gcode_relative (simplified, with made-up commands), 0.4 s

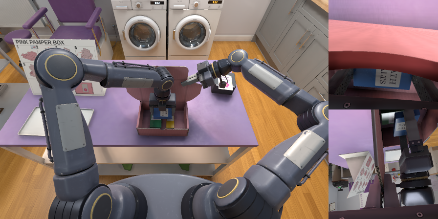R 526 -89 209, 0 86 -51, -100 3 4, 3. L 458 6 73, 0 1 -100, -2 -100 -1, 89. Base. Head 0 55. Camera 46 -2 692, 57 0 -82, 0 -100 0

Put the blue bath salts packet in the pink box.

T1 G91 G1 X0.0 Y0.0 Z0.0 A0.0 B0.0 C0.0 S3.8
T2 G91 G1 X0.1 Y-3.0 Z-34.5 A-0.2 B0.3 C0.1 S104.2
